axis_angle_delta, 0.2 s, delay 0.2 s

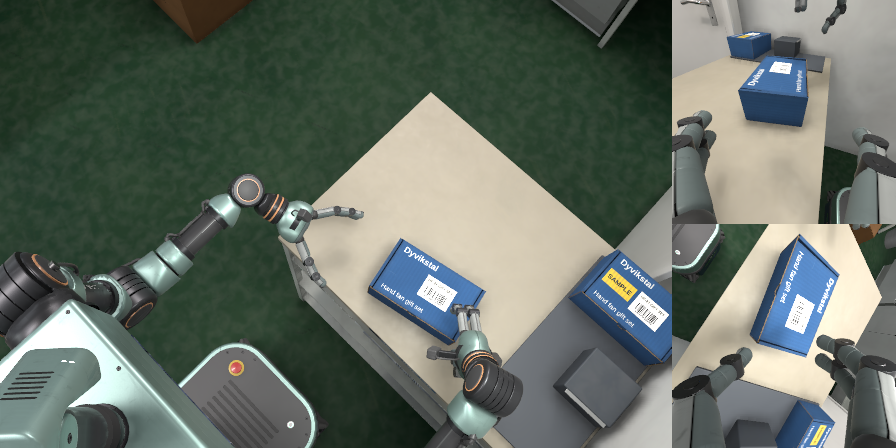R 535 -255 1005, 30 35 -88, 70 55 46, 70, tips 0 -44 146, 12 43 146, -12 43 147. L 513 40 918, 28 -88 -38, -95 -30 -1, 126, tips 0 84 140, 12 -83 141, -12 -82 141. Base. Camera 268 -188 2234, 20 20 -96, 70 -71 0

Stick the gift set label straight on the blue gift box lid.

right position: 0.3 0.2 -0.1; rotation: 0.14 0.99 0.00 0.2; gripper: 7.1; thumb: 0.0 0.0 -0.1; index: 0.0 0.0 0.1; middle: 0.0 0.0 0.0
left position: -0.6 1.1 1.3; rotation: -0.04 0.25 0.97 0.8; thumb: 0.0 0.0 0.0; index: 0.0 0.0 0.0; middle: 0.0 0.0 0.0
base: 0.0 0.0 0.0
